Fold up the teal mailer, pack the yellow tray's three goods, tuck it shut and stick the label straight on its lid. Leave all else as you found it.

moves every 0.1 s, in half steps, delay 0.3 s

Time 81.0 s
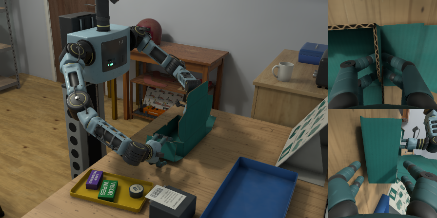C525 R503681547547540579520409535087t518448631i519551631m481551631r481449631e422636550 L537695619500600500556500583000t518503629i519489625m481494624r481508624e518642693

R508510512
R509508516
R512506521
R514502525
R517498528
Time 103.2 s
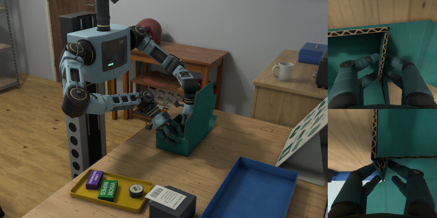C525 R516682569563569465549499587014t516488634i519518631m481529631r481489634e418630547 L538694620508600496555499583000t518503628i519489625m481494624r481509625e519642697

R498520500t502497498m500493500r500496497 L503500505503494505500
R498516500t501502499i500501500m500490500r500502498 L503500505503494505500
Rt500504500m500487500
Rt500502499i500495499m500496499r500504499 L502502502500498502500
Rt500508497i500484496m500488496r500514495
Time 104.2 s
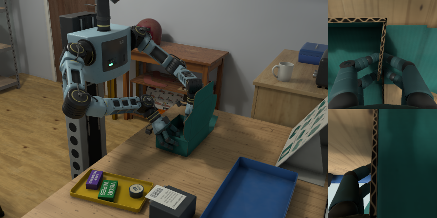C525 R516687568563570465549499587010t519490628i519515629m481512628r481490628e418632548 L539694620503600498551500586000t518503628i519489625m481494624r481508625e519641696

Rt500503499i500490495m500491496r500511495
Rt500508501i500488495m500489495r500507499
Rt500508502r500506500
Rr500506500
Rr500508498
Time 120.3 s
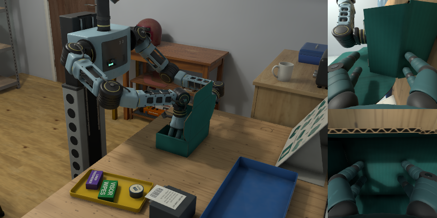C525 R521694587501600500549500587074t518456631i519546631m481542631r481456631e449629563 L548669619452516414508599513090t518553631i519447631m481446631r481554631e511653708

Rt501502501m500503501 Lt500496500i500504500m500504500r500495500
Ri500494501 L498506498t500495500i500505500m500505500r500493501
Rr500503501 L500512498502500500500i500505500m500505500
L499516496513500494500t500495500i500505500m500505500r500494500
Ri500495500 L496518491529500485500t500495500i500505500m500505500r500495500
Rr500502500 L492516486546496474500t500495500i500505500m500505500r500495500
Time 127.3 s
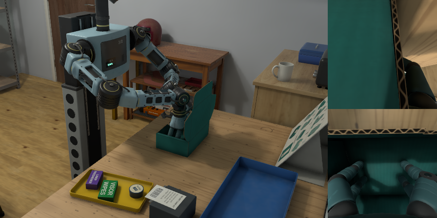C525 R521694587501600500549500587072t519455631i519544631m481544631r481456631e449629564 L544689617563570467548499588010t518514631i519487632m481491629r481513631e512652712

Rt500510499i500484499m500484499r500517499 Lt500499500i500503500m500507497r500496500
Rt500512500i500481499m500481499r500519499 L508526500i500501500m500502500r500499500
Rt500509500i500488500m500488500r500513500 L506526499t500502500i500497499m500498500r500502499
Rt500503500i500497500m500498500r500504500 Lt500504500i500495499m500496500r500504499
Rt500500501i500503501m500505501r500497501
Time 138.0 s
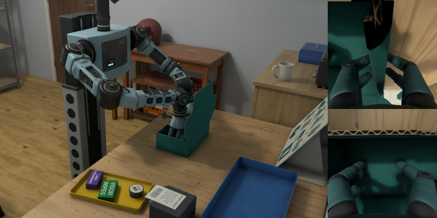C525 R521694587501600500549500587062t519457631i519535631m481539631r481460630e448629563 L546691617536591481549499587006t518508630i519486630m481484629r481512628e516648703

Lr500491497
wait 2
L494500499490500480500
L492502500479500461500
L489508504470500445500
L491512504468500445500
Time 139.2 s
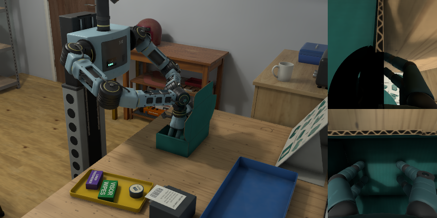C525 R521694587501600500549500587062t519457631i519535631m481540631r481460630e449629563 L546691618560573467549499587004t519505629i519485629m481485629r481506629e513651712

hold
L496518497
L496522497
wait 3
L495522495t500502501i500501501m500500501r500501501
Lt500499500i500506499m500505499r500496499
L495520495t500497499i500507498m500506498r500494498
hold
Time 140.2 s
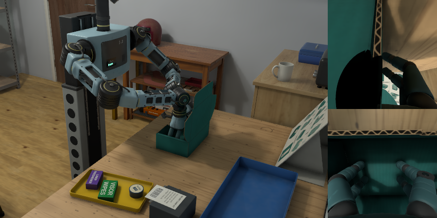C525 R521694587501600500549500587062t519457631i519535631m481540631r481460630e449629564 L546691618559574467549499587004t519505629i519485629m481485629r481507629e513651712

hold
Lt500497499i500504499m500504499r500495498
L496520497494498487500t500499500i500501500m500501500r500498500
L497514495497498493500t500501500i500499500m500499500r500501500
L497506495502498502500t500503500i500497500m500497500r500503500
L499498494506498509500t500505500i500495500m500495500r500505500
L499490494509498516500t500518501i500485501m500486501r500517500
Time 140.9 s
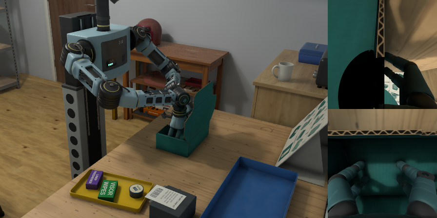C525 R521694587501600500549500587062t519457631i519535631m481540631r481460630e449629563 L545691618559574467549500587006t519508629i519486630m481486630r481509630e513651712

L500482492511498518500t500520501i500483501m500490501r500517501
L501480494510500520500t500512501i500484501m500494501r500512501
L501484496508500514500t500503500i500488499r500505500
L500492500504500509500i500493499r500501500
L500498500t500499500
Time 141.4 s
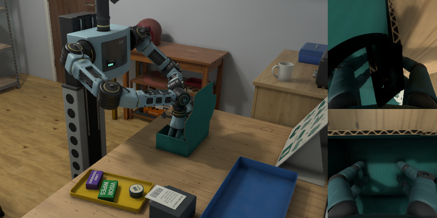C525 R521694587501600500549500587062t519457631i519536631m481540631r481460630e448629563 L545690617550582472549500587039t518526631i519471631m481475631r481524631e514650709

L500500500i500503500
Li500507501
Li500507501
Lt500490502i500500501m500508500r500495502
Lt500489501i500510500m500511498r500493501
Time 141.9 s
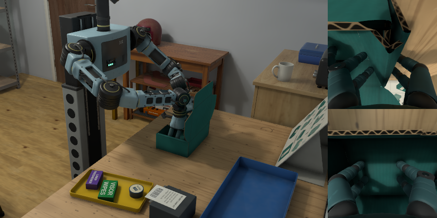C525 R521694587501600500549500587062t519457631i519536631m481540631r481460630e448629563 L545688617546585474549500587048t518526631i519463630m481474631r481526631e515649706

Lt500488500i500505502m500513497r500492500
Lt500486498i500513499m500512497r500491499
Li500513498m500512496r500491498
Lt500485496i500513497m500512496r500491498
Lt500484494i500513497m500512496r500491498
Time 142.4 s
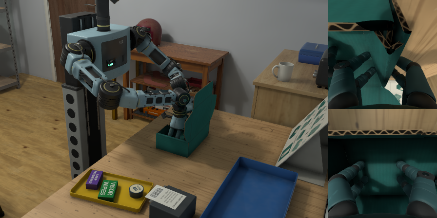C525 R521694587501600500549500587062t519457631i519536631m481540631r481460630e449629563 L545688616546585474549500587029t518515632i519469632m481480631r481519632e515649706

Lt500482492i500512496m500512495r500492498
Lt501481490i500512495m500512495r500492498
Lt501480488i500512495m500512495r500492498
L495496493498500500500i500512495r500492498
hold
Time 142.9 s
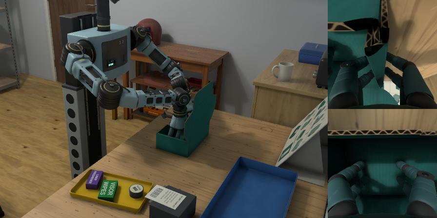C525 R521694587501600500549500587062t519457631i519535631m481539631r481459630e448629563 L546688617546585475549499587006t518507631i519485629m481486630r481509630e515649707

L493496493t499499499r500496498
Lr500494497
L495498495496500497500t499497499r500491495
L494500501489500484500t499493498r500488495
L493506505482500466500t500489497
L493514507476498455500t500486495i500510495
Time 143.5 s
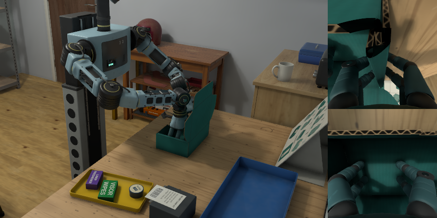C525 R521694587501600500549500587062t519457631i519535631m481539631r481459630e448629563 L545688617546585475549499587005t518509631i519488628m481488629r481509631e515649707

L493520505475500452500
L493522503480500466500t501498499r500496498
L494520499t501498499r500495497
Lt502497498r500494496
L498520500496500491500t502495498r500491496
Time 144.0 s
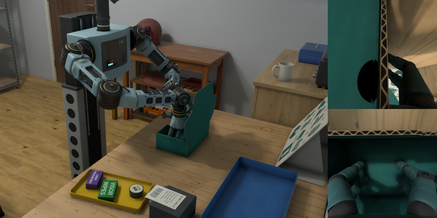C525 R521694587501600500549500587062t519457631i519535631m481540631r481460631e449629563 L545689618565568465548499588003t518506630i519487627m481486630r481507631e512652712

Lt502492497r500489495
Lt501490497r500488495
L498522502t500488497
hold
L498526500
L498528500t500498499r500495498
Lt500497498r500494497
L498528500t500495497r500493496
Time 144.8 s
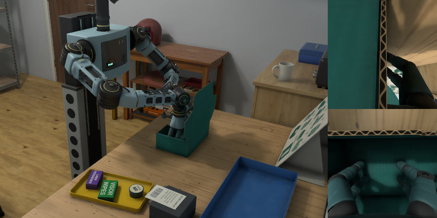C525 R521694587501600500549500587062t519457631i519535631m481540631r481460631e449629564 L545689618565566464549500587003t519507631i519487627m481486630r481508631e512652714

Lt501492497r500491496
Lt501490496r500489495
Lt502488496r500488495
hold
Lt500502500i500505501m500504501r500504500
Lt499504500m500505501r500506500
Lt499505499i500505501r500505499
Li500505501m500506501r500505499
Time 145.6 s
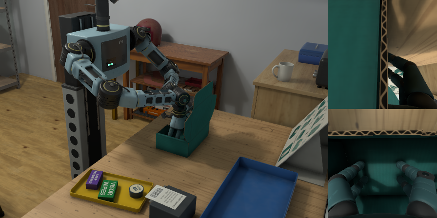C525 R521694587501600500549500587062t519457631i519535631m481540631r481460631e449629564 L545689618565567464549500587004t519507630i519487627m481487630r481508631e511652714

Lt500500499i500505501m500506500r500500499
Lt501496500i500505501m500506499r500498501
hold
hold
Lt500495500i500498501m500495499r500497500
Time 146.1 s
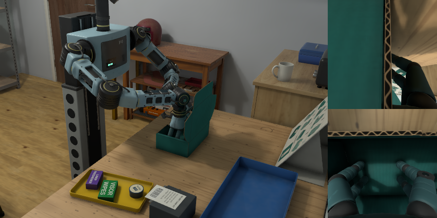C525 R521694587501600500549500587062t519457631i519535631m481540631r481460631e449629564 L544689617564567462550501587006t518513629i519490630m481490633r481514630e512652714

Lt500493499i500497501r500496499
Lt500491498i500496501m500495499r500495498
Lt501491497i500498501m500500498
Lt501492496i500500501m500503499
Li500503500r500498499
hold
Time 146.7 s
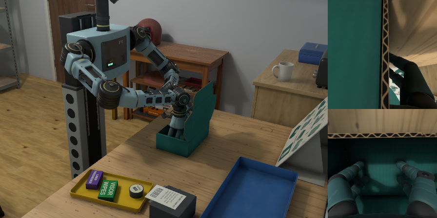C525 R521694587501600500549500587062t519457631i519535631m481540631r481460631e449629564 L545689618564567463549501587006t518509631i519487631m481486632r481510631e512652714

L498520500
L498508498496500489500t500501500i500503499m500504500r500502501
L496504497496500491500t500502500i500505497m500506499r500504501
L498504498t499502500i500507497m500509498r500505502
Lt499500499i500507497m500509497
Lt499497499i500507497m500509497r500499500
Lt500495498i500508497m500508496
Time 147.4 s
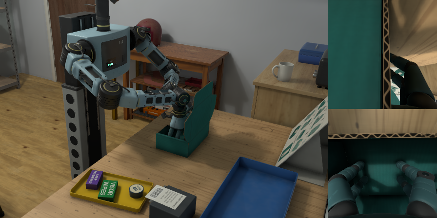C525 R521694587501600500549500587062t519457631i519535631m481540631r481460631e449629563 L545689617564568464549500587007t518510630i519487632m481487632r481511631e512652713

hold
L500506500499496494500
L502504500505496505500t501496499i500499500m500499499
L504504499511496516500t501495499r500498499e512488480
L505502497515498527500t501493499
L505500495518498532500t501493499i500502500
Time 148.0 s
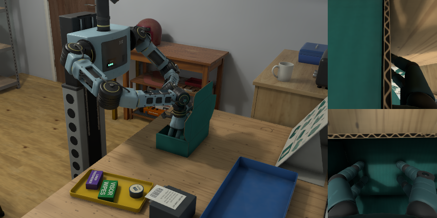C525 R521694587501600500549500587062t519457631i519535631m481540631r481460631e448629563 L545689617564567463550500587005t518511630i519489631m481489631r481513632e512652714

L503500496514500525500t500492498i500504500m500502500
L501500496507500516500i500506499m500503501
hold
hold
hold
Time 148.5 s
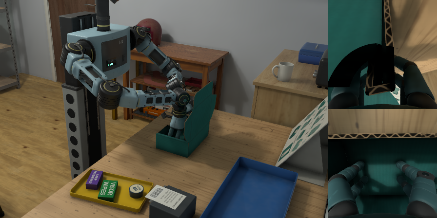C525 R521694587501600500549500587062t519457631i519535631m481540631r481460631e448629563 L545689617553580471549499587006t519509631i519487632m481488630r481511631e514650709

hold
Lt500500499i500501499m500500499
Lt500499500i500499500m500500499
Lt500502500i500498500m500498500r500502500
Lt500503500i500496500m500496501r500504500
Lt500510499i500491499m500490500r500511500
Lt500510499i500493499m500492500
Lt500506499r500504500
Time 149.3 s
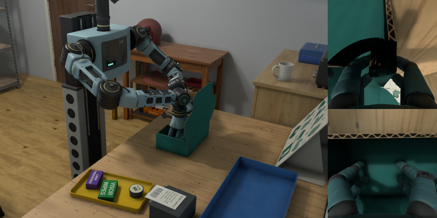C525 R521694587501600500549500587062t519457631i519535631m481540631r481460631e448629563 L545689617551582472549500587009t518512632i519486632m481488631r481513631e515649708

Lt500501500i500499500m500499500
L502500500502500502500
L502496500503500505500
L502496500503500507500
L500496500
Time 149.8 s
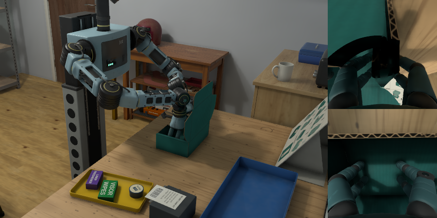C525 R521694587501600500549500587062t519457631i519535631m481540631r481460631e448629563 L545689617550582472549500587025t519521631i519479631m481480631r481520631e514649708

hold
hold
hold
R498494500 L502482500503500505500t500505500i500495500m500494500r500506501
R500464500 L502458500506500509500t500510500i500490500m500490500r500510501
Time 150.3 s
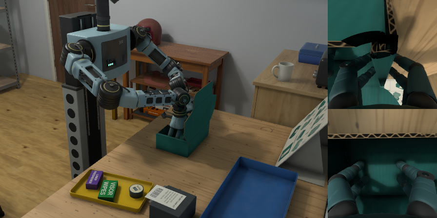C525 R521694587501600500549500587062t519457631i519535631m481540631r481460631e449629563 L545688617548584473549500587024t519520631i519480632m481480631r481520631e515649708

R500416500 L497422506514500523500r500509500
R496372499 L489396516521502537500
R483362481498506500500 L486390540528516544500
R466380455498514502500 L494406564533534543500
R443422416496528501500 L509432591532552537500r500501500e536442535
R422458385494538501500 L524452610529566530500e536436568
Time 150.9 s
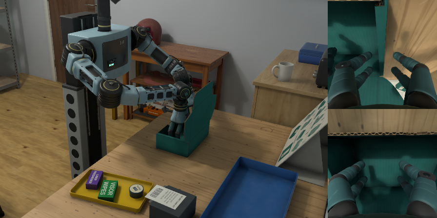C525 R521684587501600500549500587068t519458631i519541631m481542631r481458631e448625561 L545679618539590479549499587043t519530631i519471632m481471631r481529631e518645704

R406482364492546500500 L530464622526574525500e532428586
R398494354492548500500 L532470622524576521500e527426585
R396498352491550502500e388484446 L527476603519564518500e517436568
R396500352491550502500e392480457 L522482577514548513500e509454547
R398502352491550502500 L512490545509528508500
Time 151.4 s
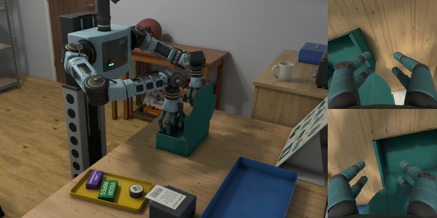C525 R509668570501600497565502576068t519458631i519542631m481542631r481458631e436620550 L547664636511599492577497564044t519530631i519470632m481470631r481530631e525632712

R398506352492550500500 L506496523
R400516355490548500500
R400526355489548502500 L499500504
R401534357489548502500
R401538359491548502500
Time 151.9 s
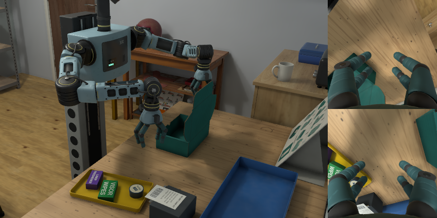C525 R488668539498600492587506548068t519458631i519542631m481542631r481458631e412616541 L551661651501600500593499536044t519530631i519470632m481470631r481530631e528624722

R403540359490546500500
R406538366490544500500
R422532387492538500500
R440524417494528501500
R464514452496518499500
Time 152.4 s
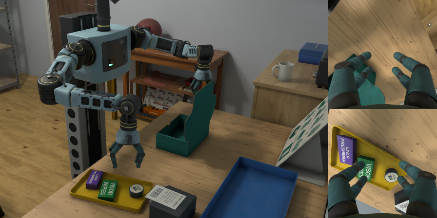C525 R467675509494599487598508516068t519458631i519542631m481542631r481458631e398615540 L551661651501600500593499536044t519530631i519470632m481470631r481530631e528623722

R484506479496508499500
hold
hold
hold
hold
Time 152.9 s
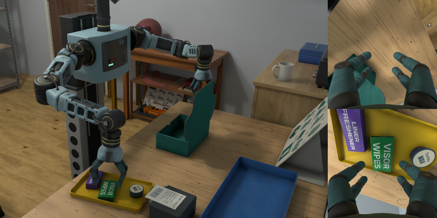C525 R455680493491599485600508496068t519458631i519542631m481542631r481458631e395615541 L551661651501600500593499536044t519530631i519470632m481470631r481530631e528623722

hold
hold
R501498504 L497498504
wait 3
R500506500516502491500e508496500
R500516498530502483500
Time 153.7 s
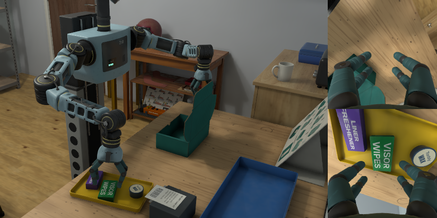C525 R455680493491598485600508496068t519458631i519542631m481542631r481458631e395615541 L551661651501600500593499536044t519530631i519470632m481470631r481530631e528623722

R501532496528502483500
R498548498518500489500
R500554500
R500550502
R499534504500500498500
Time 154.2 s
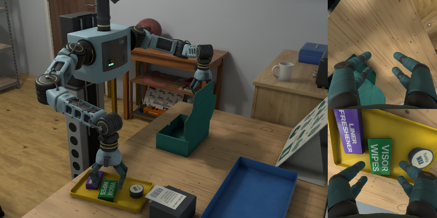C525 R456683492498600496600502496068t519458631i519542631m481542631r481458631e397615541 L551661651501600500593499536044t519530631i519470632m481470631r481530631e528623722

hold
hold
R498500502
hold
hold
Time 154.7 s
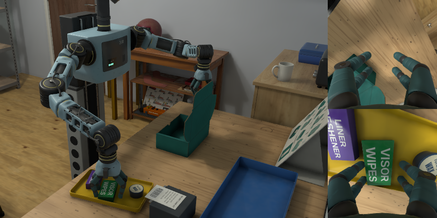C525 R456692492500600500600500496068t519458631i519542631m481542631r481458631e399619541 L551661651501600500593499536044t519530631i519470632m481470631r481530631e528623722

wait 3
R498498502
hold
hold
Rt500506500i500496499m500495500r500505500
hold
Rt500506500i500495500m500495500r500505500
Rt500505500i500495500m500495500r500505500
Rt500505500i500495500m500495500r500505500
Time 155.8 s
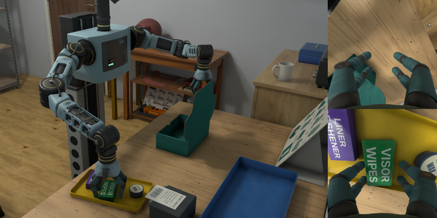C525 R455692492500600500600500496064t519460631i519540631m481540631r481459631e399619541 L551661651501600500593499536044t519530631i519470632m481470631r481530631e528623722

Rt500505500i500495500m500495500r500505500
Rt500505500i500495500m500495500r500505500
Rt500499500i500500501m500500499r500501500
Rt500503500i500495500m500495500r500505500
Rt500507499i500489498m500489498r500510499
Rt500510498i500485497m500485497r500514497
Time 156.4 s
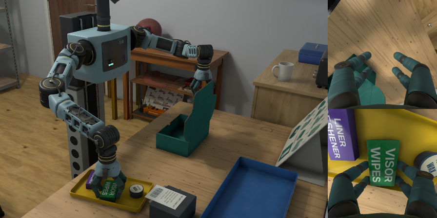C525 R456692492500600500600500496050t519468631i519534631m481533631r481467631e399619541 L551661651501600500593499536044t519530631i519470632m481470631r481530631e528623722

hold
R500484502m500487498r500513498
R500462502
R500442502
R500430502
R498438502
R497460504
hold
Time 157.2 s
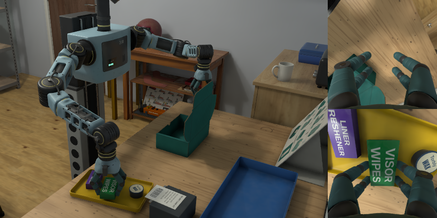C525 R456688492500600500600500496048t519469631i519533631m481532631r481468631e398617541 L551661651501600500593499536044t519530631i519470632m481470631r481530631e528623722

hold
R500498502
hold
R501496506
R514492525500494500500
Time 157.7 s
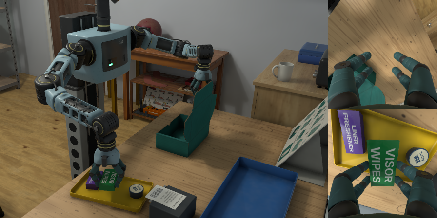C525 R455680492500600500600500496048t519469631i519533631m481532631r481468631e396615541 L551661651501600500593499536044t519530631i519470632m481470631r481530631e528623722

R531484549500488500500
R555474584500476500500
R574464614500468500500
R586458635500462500500
R591456642500460500500e541498498
R593456644502460500500
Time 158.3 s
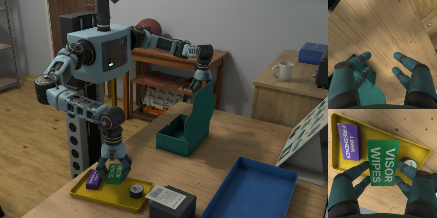C525 R462678501500600500600500504048t519469631i519533631m481532631r481468631e396615541 L551661651501600500593499536044t519530631i519470632m481470631r481530631e528623722

R593460644502460500500
R592470646502460500500
R594480646500458500500
R594490646500458500500
R596494647502458498500e609512529
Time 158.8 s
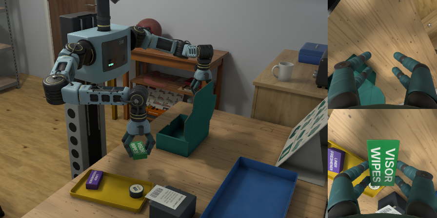C525 R481669529500600500595500532048t519469631i519533631m481532631r481468631e404615540 L551661651501600500593499536044t519530631i519470632m481470631r481530631e528623722

R594496646502458498500
R594498646502458498500
R594498646500460498500
R594498646500460498500
R594498646500458498500
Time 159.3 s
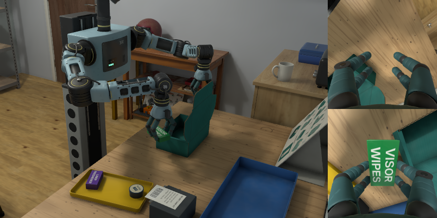C525 R502667559500600500581500559048t519469631i519533631m481532631r481468631e425618544 L551661651501600500593499536044t519530631i519470632m481470631r481530631e528624722

R592500646500458498500e611492599
R586510637500462498500e600492605
R577526621500466498500e584496606
R553568585500476498500e555518586
R531604549
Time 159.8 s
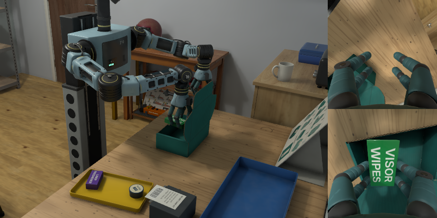C525 R523668589499600500560500580048t519469631i519533631m481532631r481468631e449619560 L551661651501600500593499536044t519530631i519470632m481470631r481530631e528623722

R513616519
R504604503500498498500
R498574498
R496546497
R496522497500500498500 L498498502
